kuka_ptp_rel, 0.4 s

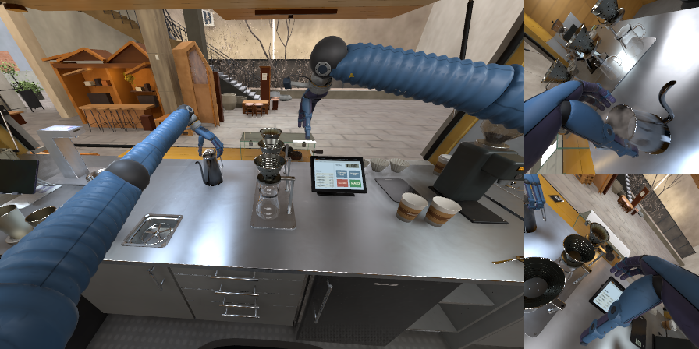R joints 110 40 -87 107 -105 86 -113, 712 -115 405, 0 0 -100, 100 0 0, 116, tips 15 -27 139, 23 111 142, 6 111 142, -11 111 137. L joints 81 24 -48 34 91 -102 -87, 949 344 178, 0 0 -100, 14 99 0, 91, tips 15 12 144, 23 -94 142, 6 -94 142, -10 -95 138. Torso joints 438. Camera 91 5 608, 84 4 -54, 5 -100 0

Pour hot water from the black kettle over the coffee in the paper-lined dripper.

L: PTP_REL {A1 -0.92, A2 -0.20, A3 0.14, A4 -0.59, A5 -0.45, A6 0.76, A7 -1.04}
